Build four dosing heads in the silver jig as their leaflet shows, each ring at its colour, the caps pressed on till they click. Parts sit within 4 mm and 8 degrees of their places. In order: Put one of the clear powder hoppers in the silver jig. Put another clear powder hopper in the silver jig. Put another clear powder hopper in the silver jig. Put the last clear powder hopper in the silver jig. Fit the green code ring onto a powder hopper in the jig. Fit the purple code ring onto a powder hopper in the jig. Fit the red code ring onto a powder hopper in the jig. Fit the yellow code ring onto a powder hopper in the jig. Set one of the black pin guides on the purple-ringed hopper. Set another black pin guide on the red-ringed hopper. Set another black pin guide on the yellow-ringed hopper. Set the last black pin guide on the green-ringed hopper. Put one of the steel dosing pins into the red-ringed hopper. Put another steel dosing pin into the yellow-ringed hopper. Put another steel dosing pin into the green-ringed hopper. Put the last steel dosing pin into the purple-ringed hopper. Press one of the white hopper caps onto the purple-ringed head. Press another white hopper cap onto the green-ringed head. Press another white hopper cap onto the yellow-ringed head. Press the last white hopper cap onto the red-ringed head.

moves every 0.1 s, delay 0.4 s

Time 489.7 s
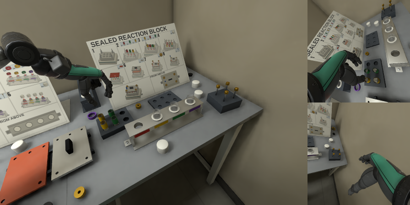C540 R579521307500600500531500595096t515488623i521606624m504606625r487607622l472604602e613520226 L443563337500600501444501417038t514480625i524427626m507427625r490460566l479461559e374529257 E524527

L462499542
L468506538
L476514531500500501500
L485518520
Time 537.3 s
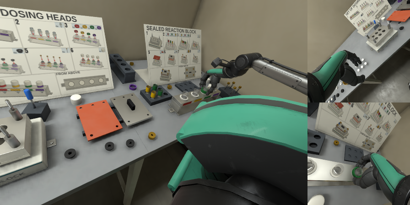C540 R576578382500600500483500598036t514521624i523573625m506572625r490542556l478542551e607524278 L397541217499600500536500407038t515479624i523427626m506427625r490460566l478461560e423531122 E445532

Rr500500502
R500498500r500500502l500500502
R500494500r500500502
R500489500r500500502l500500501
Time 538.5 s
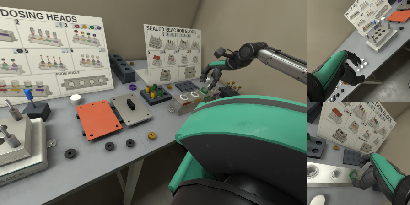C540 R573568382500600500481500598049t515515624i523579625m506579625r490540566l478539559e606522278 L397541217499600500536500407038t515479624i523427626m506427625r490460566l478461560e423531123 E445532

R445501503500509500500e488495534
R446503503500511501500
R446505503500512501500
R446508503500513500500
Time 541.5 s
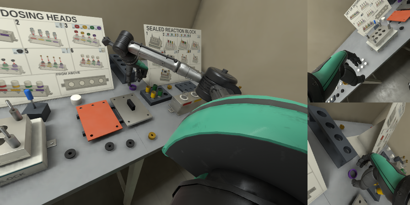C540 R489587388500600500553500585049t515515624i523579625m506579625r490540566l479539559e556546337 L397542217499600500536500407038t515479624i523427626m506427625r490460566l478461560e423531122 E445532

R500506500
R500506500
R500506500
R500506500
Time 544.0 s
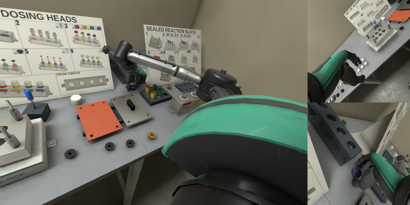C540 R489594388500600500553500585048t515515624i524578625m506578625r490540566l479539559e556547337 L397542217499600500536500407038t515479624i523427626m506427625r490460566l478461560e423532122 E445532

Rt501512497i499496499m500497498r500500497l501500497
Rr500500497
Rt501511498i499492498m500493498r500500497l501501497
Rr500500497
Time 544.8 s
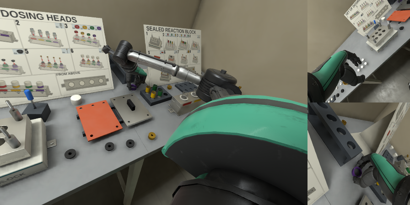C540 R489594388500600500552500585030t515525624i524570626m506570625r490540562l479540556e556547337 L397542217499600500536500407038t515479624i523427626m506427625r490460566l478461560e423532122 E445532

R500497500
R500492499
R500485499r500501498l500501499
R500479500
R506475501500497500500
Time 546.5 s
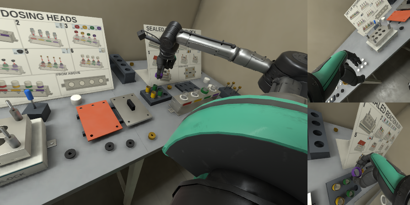C540 R520572390500600500518500598030t515524624i523569625m506569625r490543556l478542551e587521317 L397542217500600500536500407038t515479624i523427626m506427625r490460566l478461560e423532122 E445532

R556496501e514501471
R555496500
R555496500500502500500
R555497500500504500500
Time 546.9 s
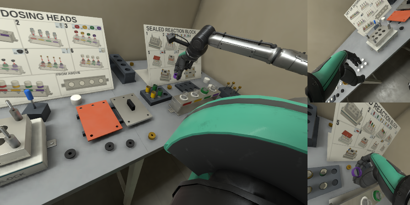C540 R543569390500600500504500600030t515524624i523569625m506569625r490543556l478542551e597514301 L397542217500600500536500407038t515479624i523427626m506427625r490460566l478461560e423532122 E445532

R555497501500505500500
R551499501500506499500
R544502501500506499500
R532505500500506500500
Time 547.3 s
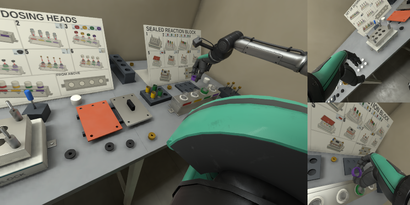C540 R565568391500600500502500600030t515524624i523569625m506569625r490543556l478542551e602515290 L397542217499600500536500407038t515479624i523427626m506427625r490460566l478461560e423532122 E445532

R521507500500506500500
R511506500500505500500
R504503500500503499500
hold
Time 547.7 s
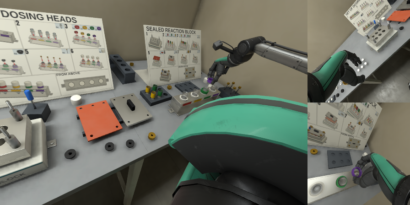C540 R585568391500600500510500599030t515524624i523569625m506569625r490543556l478542551e603515285 L397542217499600500536500407038t515479624i523427626m506427625r490460566l478461560e423532122 E445532

hold
hold
R500500500
R501501501
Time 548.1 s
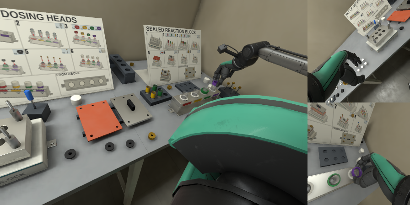C540 R591570391500600500517500599030t515524624i523569625m506569625r490543556l478542551e604516284 L397542217499600500536500407038t515479624i523427626m506427625r490460566l478461560e423532122 E445532

R501503501
R500504500
R500503500
R500503500
R500503500
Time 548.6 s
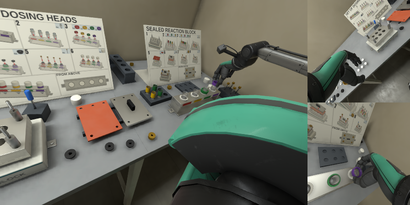C540 R591570392500600500517500599030t515524624i523569625m506569625r490543556l478542551e604515284 L397542217499600500536500407038t515479624i523427626m506427625r490460566l478461560e423532122 E445532

hold
R500503500
R500504500
R500506500
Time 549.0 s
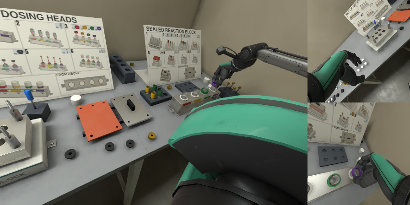C540 R591572392500600500517500599030t515524624i523569625m506569625r490543556l478542551e604516285 L397542217499600500536500407038t515479624i523427626m506427625r490460566l478461560e423532122 E445532

R500506500
R500506500
R500506500
R500506500
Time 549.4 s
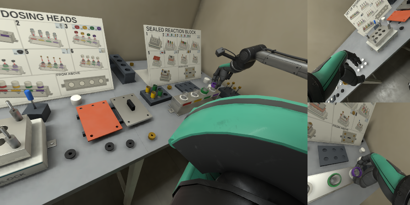C540 R591573392500600500517500599030t515524624i523569625m506569625r490543556l478542551e604516285 L397542217499600500536500407038t515479624i523427626m506427625r490460566l478461560e423532122 E445532

R500505500
R500504500
R500503500
R500503500
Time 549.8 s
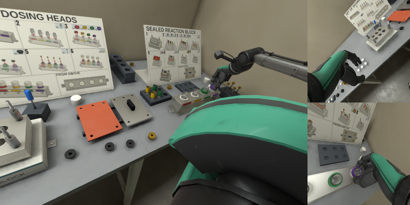C540 R591576392500600500517500599030t515524624i523569625m506569625r490543556l478542551e604516285 L397542217499600500536500407038t515479624i523427626m506427625r490460566l478461560e423532122 E445532

R500503499
R500503499
R500504500
R500500500
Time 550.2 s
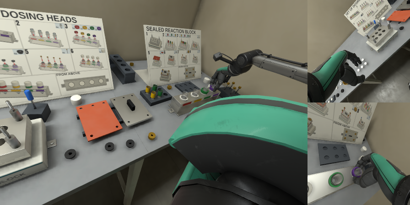C540 R591578392500600500517500599030t515524624i523569625m506569625r490543556l478542551e604517285 L397542217499600500536500407038t515479624i523427626m506427625r490460566l478461560e423532122 E445532

hold
hold
hold
hold
hold
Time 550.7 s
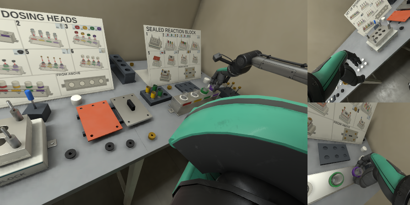C540 R591578392500600500517500599030t515524624i524569625m506569625r490543556l478542551e604517286 L397542217499600500536500407038t515479624i523427626m506427625r490460566l478461560e423532123 E445532

Rt500507498i500496499m500497499 L500493500
Rt500501500i500499500m500499500 L500486500
Rt500499500i500501500m500501500 L500483500
R500499500t500499500i500502500m500502500 L501486500
R500495500t500498500i500502500m500502500 L501492500
R501490500t500498500i500503500m500503500 L500496500
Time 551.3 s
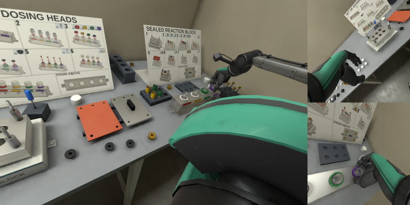C540 R591578392500600500517500599030t515524624i524569625m506570625r490543556l478542551e604517285 L397540217499600500536500407038t515479624i523427626m506427625r490460566l478461560e422532123 E445532

R501484500t500495500i500506500m500506500r500498502l500499502
R498479499m500505500r500499504l501498503
R487478496500498500500t500496500r501497505l501498506
R474480492500495500500r500499506l500500504
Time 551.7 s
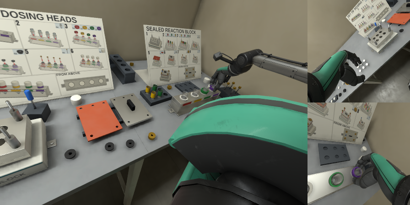C540 R591577392500600500517500599035t515522624i524571625m506572625r490543556l478542551e604517285 L397536217499600500536500407038t515479624i523427626m506427625r490460566l478461560e420531125 E445532

R460483488500492500500r500500504l500500503
R451486485500490500500r500501503l500500502
R446488483499488501500r500500502
R445489482499488501500r500500502
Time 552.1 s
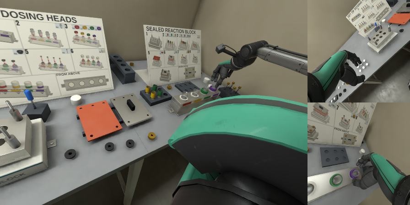C540 R588569391500600500515500599045t515517624i524577625m506577625r490540561l479540556e603515284 L397535217499600500536500407038t515479624i523427626m506427625r490460566l478461560e420531125 E445532

R446489481500488501500l500499501
R446490479500488500500r500500501e502508505
R447490477500488500500e503515509
R447489476499488501500l501500500e501512511
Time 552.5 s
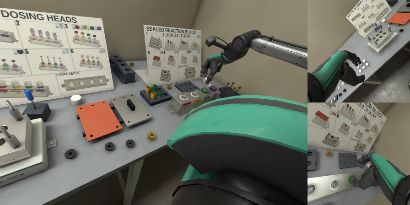C540 R568564384500600500501500600046t515516624i524577625m506577625r490541565l478540558e603512282 L397535217499600500536500407038t515479624i523427626m506427625r490460566l478461560e420531125 E445532

R449488475499489501500e498504511
R449489473499489500500 L500500500
R450488472500488500500
R451489470500488501500
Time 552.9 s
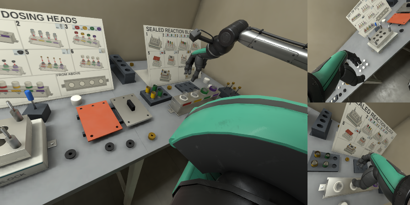C540 R547560376500600501484499599046t515516624i524577625m506577625r490540566l478539559e603515284 L396536217499600500536500407038t515479624i523427626m506427625r490460566l478461560e420531125 E445532

R452488468500488501500
R454488467499489501500
R455488465499488500500
R456488464500488500500e488505529
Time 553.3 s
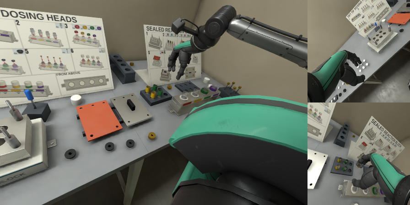C540 R527555364500600500469500595046t515516624i524577625m506577625r490540566l479539559e602515289 L397535217499600500536500407038t515479624i523427626m506427625r490460566l478461560e420531125 E445532

R457488462500488501500e485507532
R458488461499489501500e480508537
R460488460499488500500e474510542
R461488459499488500500
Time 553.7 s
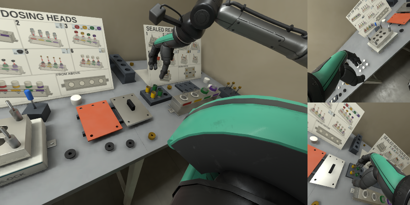C540 R508550351500600500454500589046t515516624i524577625m506577625r490540566l479539559e599515297 L397535217499600500536500407038t515479624i523427626m506427625r490460566l478461560e420531125 E445532

R465489463499488500500
R471491468499489500500
R480494477499491501500
R487496485500493501500
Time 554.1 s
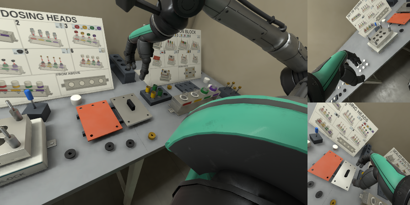C540 R492545335500600501440500580046t515516624i524577625m506577625r490540566l479539559e591518312 L397535217499600500536500407038t515479624i523427626m506427625r490460566l478461560e420531125 E445532

R494497492500496500500
hold
hold
hold
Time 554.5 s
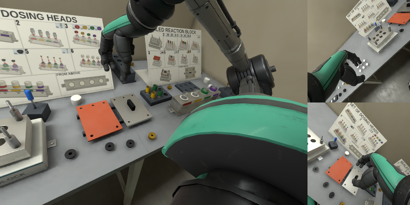C540 R481542323499600500430500571046t515516624i524577625m506577625r490540566l479539559e572532331 L397536217499600500536500407038t515479624i523427626m506427625r490460566l478461560e420531125 E445532

hold
R500500500 B500500496
B499500488
B499500479
B498500471
B498499463
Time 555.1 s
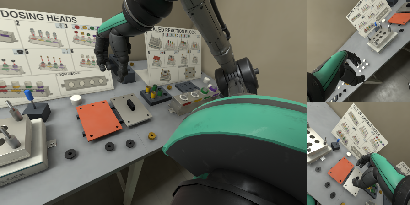C540 R480541321500600500428500569046t515516624i524577625m506577625r490540566l479539559e566536334 L397535217499600500536500407038t515479624i523427626m506427625r490460566l478461560e420531125 E445532

B497499454
B497499446
B497500439
B497500433
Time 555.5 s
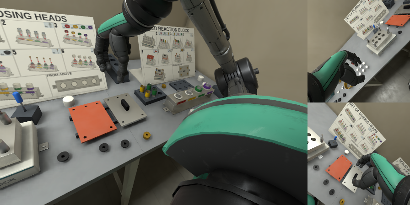C540 R480541321500600500428500569046t515516624i524577625m506577625r490540566l479539559e565536334 L397536217499600500536500407038t515479624i523427626m506427625r490460566l478461560e420531125 E445532

B496499427
B495499422
B495499418
B495500414
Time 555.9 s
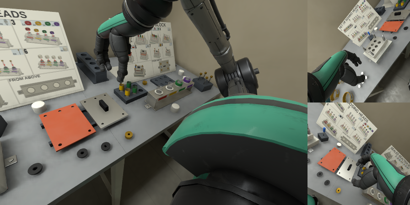C540 R480541321500600500428500569046t515516624i524577625m506577625r490540566l479539559e565536334 L397536217499600500536500407038t515479624i523427626m506427625r490460566l478461560e420531125 E445532

B495499412
B495499411
B495499411
B495499410
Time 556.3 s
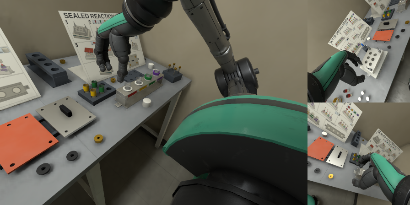C540 R480541321500600500428500569046t515516624i524577625m506577625r490540566l479539559e565536334 L397535217499600500536500407038t515479624i523427626m506427625r490460566l478461560e420531125 E445532

B495499412
B495499414
B495500418
B496500421
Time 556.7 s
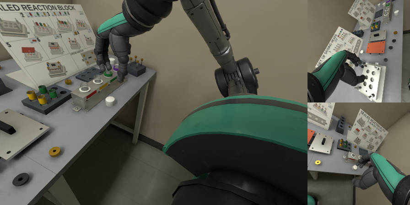C540 R480541321500600500428500569046t515516624i524577625m506577625r490540566l479539559e566536334 L397536217500600500536500407038t515479624i523427626m506427625r490460566l478461560e420531125 E445532

B496500426
B496499432
B497499439
B497499445
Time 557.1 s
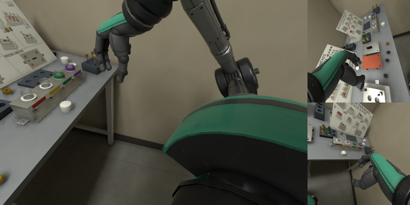C540 R480541321500600500428500569046t515516624i524577625m506577625r490540566l479539559e566536334 L397535217500600500536500407038t515479624i523427626m506427625r490460566l478461560e420531125 E445532

B497500452
B498500461
B499500470
B499499478
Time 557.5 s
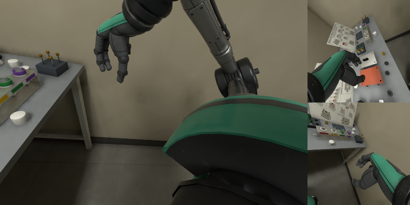C540 R480541321500600500428500569046t515516624i524577625m506577625r490540566l479539559e565536334 L397535217499600500536500407038t515479624i523427626m506427625r490460566l478461560e420531125 E445532

B499500487
B501499495
B504496500
B510491501
